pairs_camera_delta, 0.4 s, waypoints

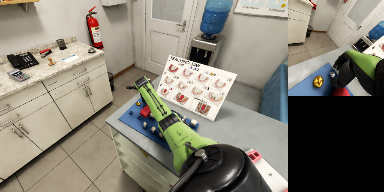R 1 13 909, 2 75 67, 21 -65 73, 36, tips 15 21 124, 23 72 126, 6 72 126, -10 40 66. Base. Head -42 42. Camera 663, 0 -74 -67

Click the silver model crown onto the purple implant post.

position x=+0 y=+15 z=+14 rotation rx=+0.3 ry=-0.6 rz=+0.6 grip=-1 thumb thumb_x=+0 thumb_y=+0 thumb_z=+0 ring ring_x=+0 ring_y=+0 ring_z=+0 | base forward=+0 left=+0 turn_left=+0.0
